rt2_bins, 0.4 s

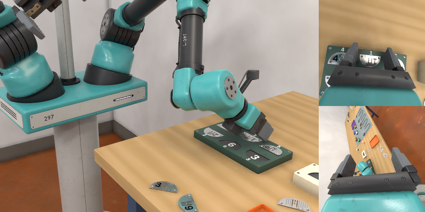R 552 -285 346, 89 1 -45, -31 -72 -63, 94. L 706 143 41, 9 74 -66, 99 -11 1, 66. Camera 1185 -572 428, -71 60 -37, 64 77 1

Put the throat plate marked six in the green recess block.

0 128 128 128 128 128 128 0 135 103 143 126 128 119 60
